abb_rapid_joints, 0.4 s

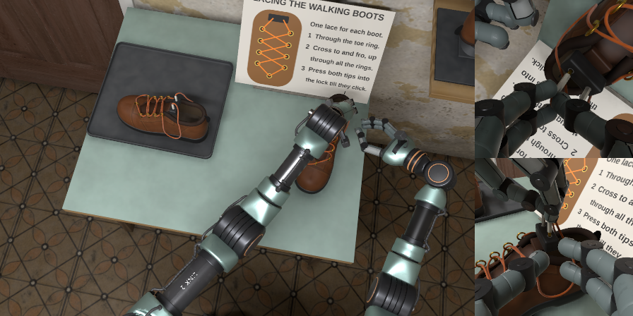R joints 67 4 41 67 -77 19, 779 -72 938, 38 87 -31, 92 -38 8, 8, tips 0 -13 145, 12 12 147, -12 13 147. L joints 81 -21 36 -9 -77 -34, 801 2 954, 63 -12 -77, -45 75 -48, 0, tips 0 6 146, 12 -5 147, -12 -4 147. Torso joints 490. Base. Camera 133 41 2144, 34 13 -93, 38 -93 1
T_ROB_R: MoveAbsJ [67.4,3.6,40.9,66.9,-76.9,19.2], vmax, fine, tool0;
T_ROB_R: g_MoveTo 8.0;
T_ROB_R: Set_thumb [0.0,-12.8,145.4];
T_ROB_R: Set_index [11.5,12.0,146.7];
T_ROB_R: Set_middle [-11.5,12.6,146.9];
T_ROB_L: MoveAbsJ [80.6,-20.5,35.8,-9.1,-77.3,-33.6], vmax, fine, tool0;
T_ROB_L: g_MoveTo 0.0;
T_ROB_L: Set_thumb [0.0,6.2,145.6];
T_ROB_L: Set_index [11.5,-5.4,147.1];
T_ROB_L: Set_middle [-11.5,-4.0,146.7];
Set_torso [490.2];
Set_base [0.0,0.0,0.0];

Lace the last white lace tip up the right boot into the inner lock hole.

T_ROB_R: MoveAbsJ [67.5,3.6,40.5,66.9,-76.9,19.1], vmax, fine, tool0;
T_ROB_R: g_MoveTo 8.4;
T_ROB_R: Set_index [11.5,11.9,146.7];
T_ROB_R: Set_middle [-11.5,12.5,146.9];
T_ROB_L: MoveAbsJ [80.2,-20.5,35.7,-9.2,-76.8,-33.6], vmax, fine, tool0;
T_ROB_L: Set_thumb [0.0,-11.8,136.2];
T_ROB_L: Set_index [11.5,9.8,139.9];
T_ROB_L: Set_middle [-11.5,10.2,140.3];
